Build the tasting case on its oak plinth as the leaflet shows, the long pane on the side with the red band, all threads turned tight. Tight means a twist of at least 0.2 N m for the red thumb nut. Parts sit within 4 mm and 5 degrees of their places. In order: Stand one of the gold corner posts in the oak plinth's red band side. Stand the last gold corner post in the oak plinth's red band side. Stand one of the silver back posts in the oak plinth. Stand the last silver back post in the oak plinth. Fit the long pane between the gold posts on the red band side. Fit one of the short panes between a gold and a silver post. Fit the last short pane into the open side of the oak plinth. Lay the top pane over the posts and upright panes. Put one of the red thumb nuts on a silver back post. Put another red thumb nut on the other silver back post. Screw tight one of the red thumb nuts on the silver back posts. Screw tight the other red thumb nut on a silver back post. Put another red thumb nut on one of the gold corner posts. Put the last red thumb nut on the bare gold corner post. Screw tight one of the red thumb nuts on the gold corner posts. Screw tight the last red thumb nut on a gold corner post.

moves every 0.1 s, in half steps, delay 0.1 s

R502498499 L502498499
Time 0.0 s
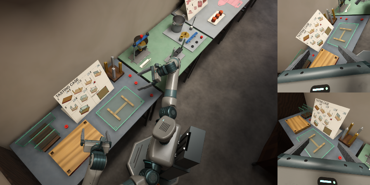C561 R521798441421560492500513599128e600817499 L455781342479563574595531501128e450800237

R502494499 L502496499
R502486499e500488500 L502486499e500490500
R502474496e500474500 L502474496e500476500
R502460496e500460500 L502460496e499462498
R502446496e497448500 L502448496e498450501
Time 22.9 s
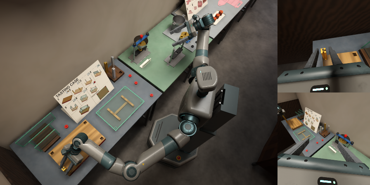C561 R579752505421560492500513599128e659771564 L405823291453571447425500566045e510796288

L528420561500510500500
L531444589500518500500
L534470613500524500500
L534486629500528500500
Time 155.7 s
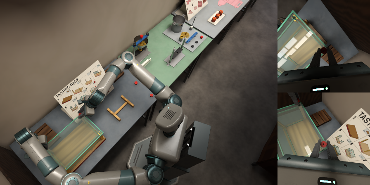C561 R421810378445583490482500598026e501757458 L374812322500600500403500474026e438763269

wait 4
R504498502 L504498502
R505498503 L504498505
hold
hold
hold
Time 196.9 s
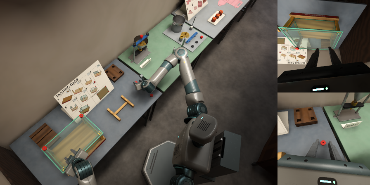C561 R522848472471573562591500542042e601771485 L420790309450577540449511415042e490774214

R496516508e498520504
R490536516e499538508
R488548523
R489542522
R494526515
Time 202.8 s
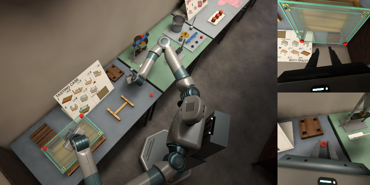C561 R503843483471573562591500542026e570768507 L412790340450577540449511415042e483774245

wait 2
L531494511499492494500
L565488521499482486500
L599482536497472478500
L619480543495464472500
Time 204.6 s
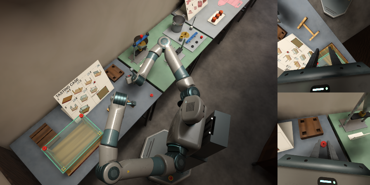C561 R503844484471573562591500542026e570768507 L485781368486599507529511405042e484737280

L615542577515460470500e489504556
L606556581518460473500e480522554
L594570584523460474500
L587578586525462475500
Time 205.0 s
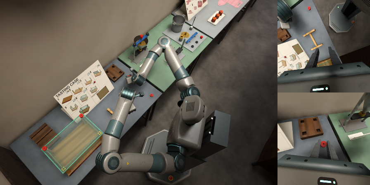C561 R503843484471573562591500542026e570768507 L504788382499599513552512416042e483735291

L583582587525462477500
L581582588526462479500
L581582589526462479500
L581580589528464479500e487528557
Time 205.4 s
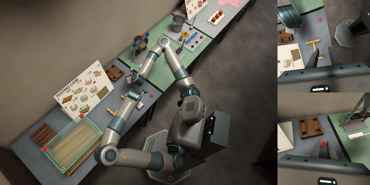C561 R503843484471573562591500542026e570768507 L517802396507596527572514432042e480740299

L579580588528464479500e490526562
L577580588528462479500
L579580588528462479500
L579580588528464479500
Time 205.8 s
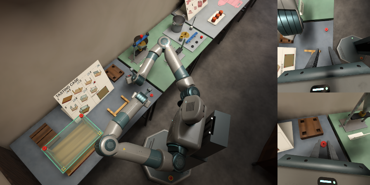C561 R503843484471573562591500542026e570768507 L530816412510590542587513452042e479743310

L578580586528464479500
L578580586528464479500
L575576583526464479500
L571570580524468482500
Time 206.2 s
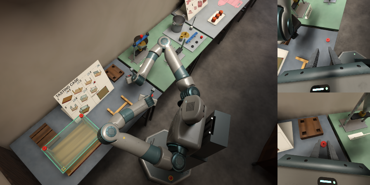C561 R503844484471573562591500542026e570768507 L543830426509582557596508474042e479751328

L558564570521472485500e505624598
L546560561518478488500e506612577
L530554546513486493500e507588554
L518546533
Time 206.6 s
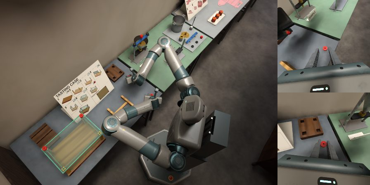C561 R503844484471573562591500542026e570768507 L552842439506575566599501490042e480771346

L509532519504498499500
L504518509
L501506504
hold
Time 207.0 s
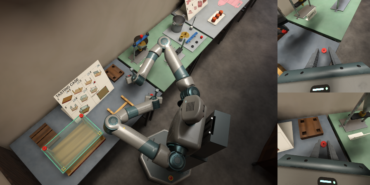C561 R503844484471573562591500542026e570768507 L554847442506573568600500492042e481780351

hold
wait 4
L501498494
hold
hold
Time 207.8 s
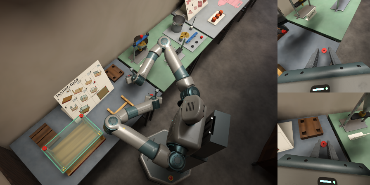C561 R503844484471573562591500542026e570768507 L553847442506573568600500491042e481780351

hold
hold
L502518508
L502538518e506532515
L502550524
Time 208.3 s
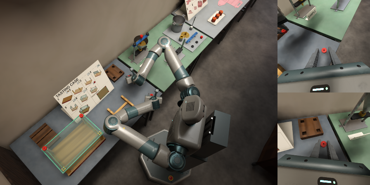C561 R503843484471573562591500542026e570768507 L553849443506573568600500491042e481781351

L501544522
L501528514
hold
hold
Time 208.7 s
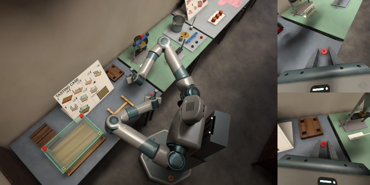C561 R503844484471573562591500542026e570768507 L553856447506573568600500491042e482787354

hold
L501498498500500500460
L501498498500500500460
L501498498500500500463
hold
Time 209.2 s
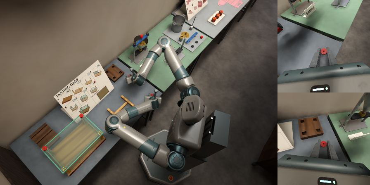C561 R503844484471573562591500542026e570768507 L554856447506573568600500491026e482788354

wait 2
L493474489500498500500
L483454479500496500500e485458473
L456442455500492500500e474448444
L434446432500488500500e461452415
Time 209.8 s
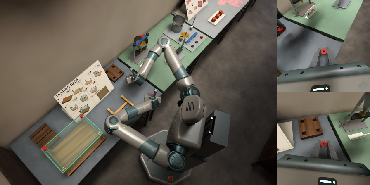C561 R503844484471573562591500542026e570768507 L552852445505573568600500493026e481785353

L417452413500484500500e456458393
L412454406500482500500e457460383
L409456405500480500500e462458375
R501496494500498500500 L409456405500480500500e469460370
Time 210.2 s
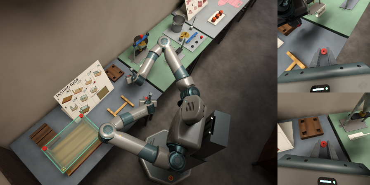C561 R503843484471573562591500543026e570768507 L538844431499573568600500502026e474777337

R491488469500490500500 L409454403498480500500e475458362
R477478438500480500500 L409454403498482500500e484460358
R464468404500470500500 L409454403500482500500e493458352
R455462383500462500500 L407454403500482500500
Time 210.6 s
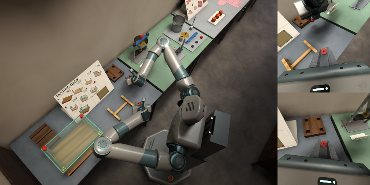C561 R501842478467573559587500549026e568767506 L522836415491573568599500513026e470770314

R453460372500458500500 L409456403500480500500
R452458370500456500500 L409454403498480500500e520468351
R452458370500456500500 L409454405500480502500e527472349
R452458370500456500500 L409454405500482502500e538474349
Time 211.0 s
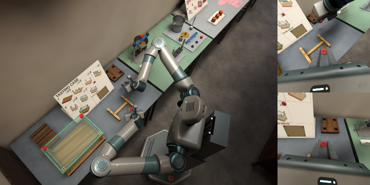C561 R493835457454573550573500568026e558761498 L506829399484573566597500524026e471765288

R452458368500456500500 L409454405500482500500
R452458368498456500500 L409454403498482500500
R454458367498456500500e454468445 L409456403498480500500e553496370
R454458369498454500500e458470444 L409456405498480500500e557500379
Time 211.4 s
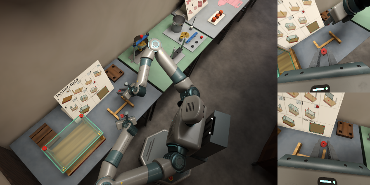C561 R484828435443573537554499584026e548755489 L490821383477573564594500534026e478761263

R456458369499454502500e460472444 L409454405500480500500e560506389
R456458369499456502500 L409454405500480500500e558512400
R456458367499456502500 L409454405500480500500e556516408
R456458369500456500500 L409454405498482500500e555516419
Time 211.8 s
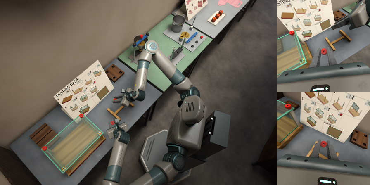C561 R476821412435573521530500595026e541750479 L475814366470573561590499545026e488762243

R456458369500456500500 L409454405498482500500e551518428
R458458368498454500500 L410454407500482502500e547520439
R460458368498454500500 L412454406500480502500e543518447
R460458370499456502500 L412454406500480502500e539516456
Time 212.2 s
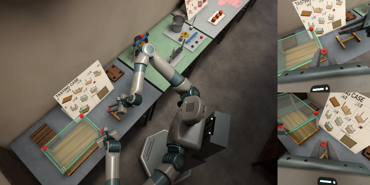C561 R468815390432574503504500600026e535746469 L459806350464573558584499554026e497765229

R460458370499456502500 L411456404498480500500e532514463
R460458370499456502500 L409462403498480500500e527516469
R461458374498456500500 L407468403498480500500e523516474
R465462381498458500500 L406476401500478502500e521516476
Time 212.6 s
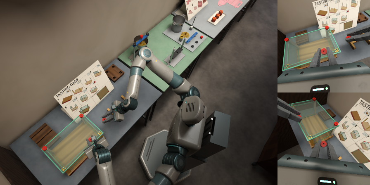C561 R461808367434573486479500598026e529745459 L443799333458573553578500563026e503767222

R471476398498466500500 L406486401500478502500
R479494421499472502500 L406496399500478502500
R488518449 L408506399498480500500
R494534475498490500500 L408512401498480500500
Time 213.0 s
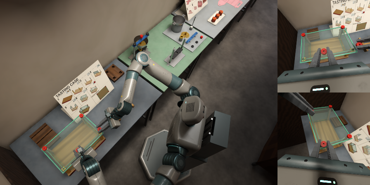C561 R456805350438573473460500592026e524746450 L427798316451573548570499572026e507770218

R500530492 L411516404498480500500
R502518500 L417520411499480502500e500512498
L431526426499482502500e501508498
L449532442499486502500
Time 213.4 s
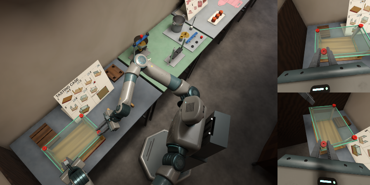C561 R455810348439573471457501590026e522750448 L411801300447573542561500579026e508774216

L471538466
L486540483
L497532497
L500518500
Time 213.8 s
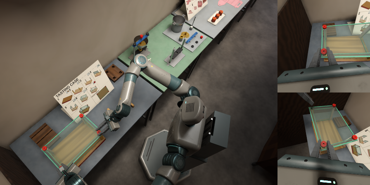C561 R455810348439573471457501590026e522751448 L405808294444573539557500582026e508776216

hold
L504500501
hold
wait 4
R505498503 L503496503
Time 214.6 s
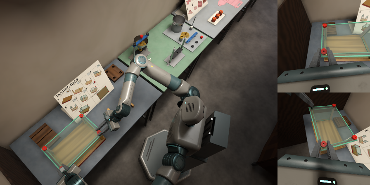C561 R455810348439573471457501590026e522751448 L405810294444573539557500582026e509777215

L504496507
hold
hold
hold
hold
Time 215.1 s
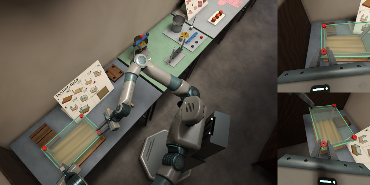C561 R455810348439573471457501590026e522751449 L406810294444573539558500582026e508776216

R503498503 L504498501
R503502505 L504502501
R503506505 L505508503
R503510505 L503510503
R503512503 L502512501
R502512501 L502510501
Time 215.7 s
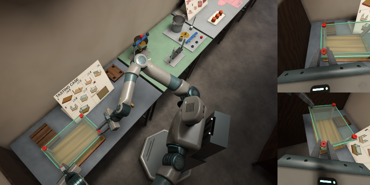C561 R455811349439573471457501590026e522751449 L406811295444573539558501582026e508777215

R502510501 L504510501
hold
hold
hold
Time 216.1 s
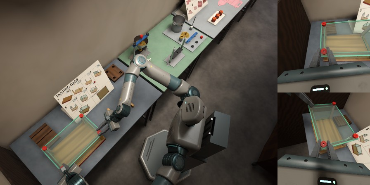C561 R455813349439573471457501590026e521753449 L406813295444573539558500582026e509778215

R502498501508500490514 L502498500496472491514
R502498501513500478500 L501498498493442479500
R502498501517500467500 L501496498489416470500e438438568
R505498503519500460500 L503496495490402465500
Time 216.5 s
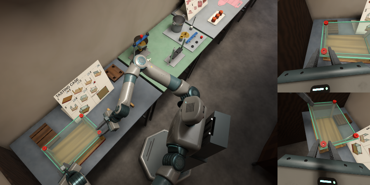C561 R455813349442577473457500591040e521751447 L406813294443577531547499588040e506776217

R507500502520498456500 L503496495493392461500
R508502500522498456500 L507498494500386459500e418434621
R508504500522498456500 L507498494506384457500e425444623
R509506502522500456500 L509498496513384460500e437460614
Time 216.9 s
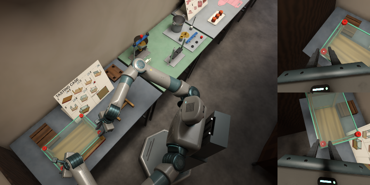C561 R455813349463591483457500590040e518749437 L406813293455589496489498599040e493764234

R511506503522500454500 L510498500520386462500e446476601
R511506503522500454500 L511500503527386467500
R511504502520500462500 L509500504533386474500
R509502502513500476500 L507500504536386479500
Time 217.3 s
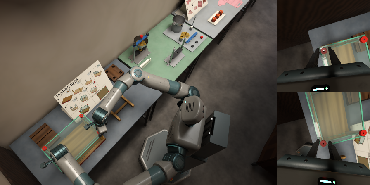C561 R456815350490599495456500590040e514752421 L407814293484598485429499570040e484758250

L507500504532388486500
L505500505521388495500
L505500505510386498500
L503502503502386500500
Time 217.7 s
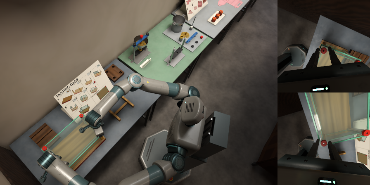C561 R457815349500600500456500590040e513754413 L407814293500600499401500511040e482760254

L502502501500402500500
L502500501498438500500
R502498500500520500460 L504498501500492500460e498496507
R504498501498564500500 L504496501500556500500
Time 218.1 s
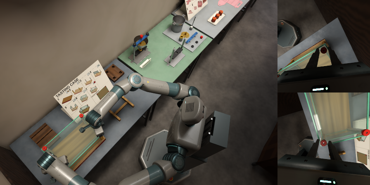C561 R457815350500600501456500590040e513754413 L407815294500600500411500455040e482760253

R504498501499606502500e504486493 L504496501500604500500
R504498501499630502500 L504496501500632502500
R504498501500638500500e508478484 L502496501500640502500
R502498501500640500500 L502496501500642502500
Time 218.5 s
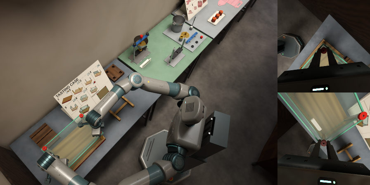C561 R457815350500600500504500600026e514752413 L407815294500600500400500498026e482760253

R502498501500642500500e510478481 L502496501500640500500
R502498501500642502500 L502496501500640502500
R502498501500642502500e512478481 L502496501500640502500
R504498501500642502500 L502496501500642502500
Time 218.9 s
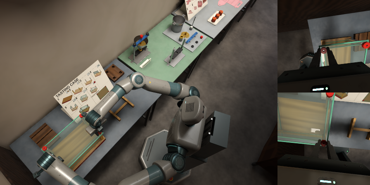C561 R457815350500600500576500565026e516747411 L407815293501600500431500572026e481762253

R502498501500640502500e512478481 L502496501500642502500
R502498501500640502500 L502496501502642501500
R502498501500640502500e515476476 L503496503502642500500
R502498501500642502500 L503496503502642500500e496504507
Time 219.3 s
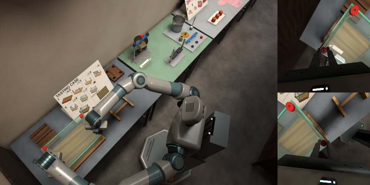C561 R457815350500600500599500489026e518743409 L407815293500600500506500600026e481764253

R502498501500642502500 L503496503500642500500
R502498501500642502500e516478472 L503496503500640500500
R502498501500642502500 L503496503500640500500
R502498501500642502500e517480467 L503496503502640500500
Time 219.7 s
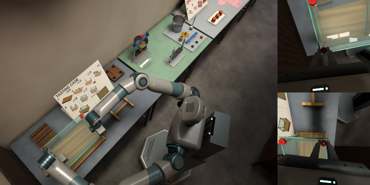C561 R457815349500600500559500419026e521738406 L407815293500600500578500563026e481764253

R503498503500640502500 L502496501502640500500
R503496503500634502500 L502496501502636500500
R503496503500630502500e500502490 L505496503500632500500
R503496503500628502500 L505496503500630500500
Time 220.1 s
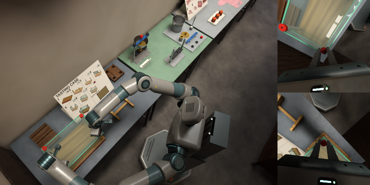C561 R457815349500600500481500402026e524734402 L407815293500600500599500487026e480766253

R503496503500630500500e492512500 L505496503500628500500
R503496503500630500500e493512498 L505496503500628500500
R504496501500628500500 L504496501500628500500
R504496501500628502500e495510497 L504496501500628500500
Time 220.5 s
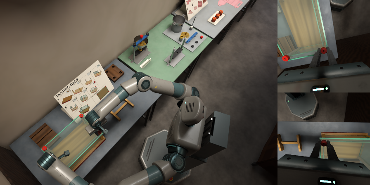C561 R457815350500600500419500442026e524734402 L407815293500600500563500422026e480767253

R504496501500628502500 L504494501500628500500
R504496501500602502500 L504494501500602500500e498500507
R503496503500562500500 L503494503500562500500
hold
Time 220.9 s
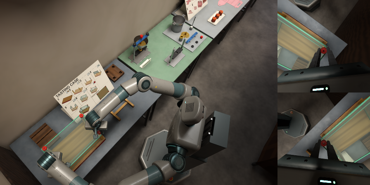C561 R457815349500600500401500510026e524733401 L407815293500600500496500400026e480768253

hold
hold
L504494501
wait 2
R505494503 L506492501
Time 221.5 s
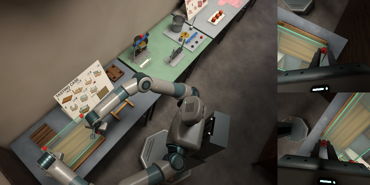C561 R457815350500600500402500521026e525733400 L407815293500600500485500401026e480767253

hold
hold
R505494503500494502510 L504492501500494500510
R507494502500456500508e476534526 L504492501500454500508
R506496501500412500500e456564550 L504494501500410500500
